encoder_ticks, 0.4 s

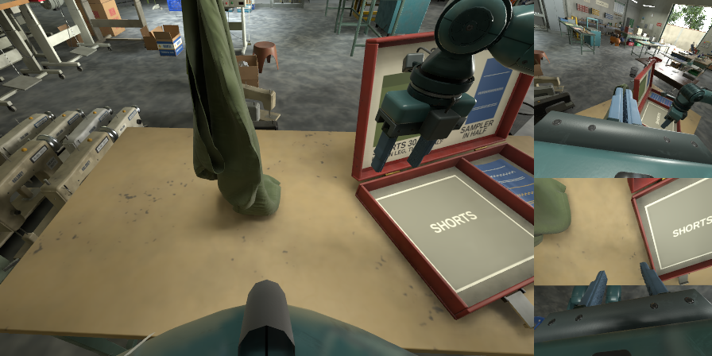R joints 99 53 -84 110 99 -99 48, 425 -224 261, 1 1 -100, 18 -98 -1, 59. L joints 100 56 -63 114 84 -44 24, 502 106 537, 69 -70 -19, -71 -70 -1, 4. Torso joints 385. Base. Head 0 45. Camera 111 0 535, 71 0 -71, 0 -100 0
3175,2652,1087,3298,3178,918,2590,59,3191,2689,1331,3345,3006,1545,2323,4,385,0,0,2048,2047,2560

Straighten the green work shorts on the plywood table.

3175,2653,1087,3298,3178,918,2590,59,3195,2685,1334,3342,2997,1544,2335,0,385,0,0,2048,2048,2560
